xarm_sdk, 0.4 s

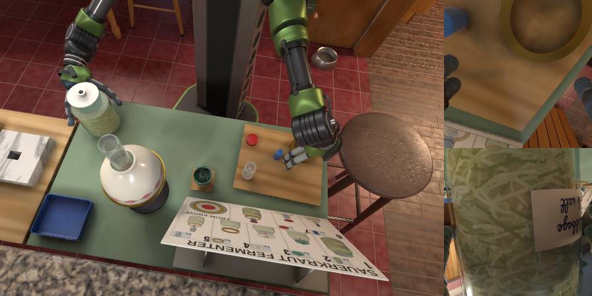R 439 -176 841, 48 81 -34, -86 51 0, 126, tips 0 -75 146, 12 74 147, -12 74 147. L 270 464 822, 0 0 -100, -62 79 0, 111, tips 0 65 146, 12 -63 147, -12 -64 146. Base. Camera 661 332 1534, -39 -14 -91, -46 89 6
right.set_servo_cartesian([439.2, -176.1, 841.2, 179.5, 69.9, -121.0])
right.set_gripper_position(850)
right.move_thumb(0.0, -74.9, 145.6)
right.move_index(11.5, 73.7, 146.7)
right.move_middle(-11.5, 73.7, 146.7)
left.set_servo_cartesian([269.7, 463.6, 822.4, 180.0, 0.2, -141.9])
left.set_gripper_position(750)
left.move_thumb(0.0, 64.8, 145.5)
left.move_index(11.5, -63.5, 146.9)
left.move_middle(-11.5, -63.8, 146.5)
base.move(0.0, 0.0, 0.0)

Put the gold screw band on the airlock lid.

right.set_servo_cartesian([439.5, -176.0, 841.2, 179.5, 70.0, -121.0])
right.move_thumb(0.0, -74.8, 145.6)
right.move_index(11.5, 73.6, 146.8)
right.move_middle(-11.5, 73.6, 146.8)
left.set_servo_cartesian([258.0, 460.7, 826.0, 179.9, 0.1, -133.4])
left.set_gripper_position(751)
left.move_thumb(0.0, 65.0, 145.3)
left.move_index(11.5, -64.0, 146.8)
left.move_middle(-11.5, -63.4, 147.2)
base.move(0.1, -0.1, 0.0)
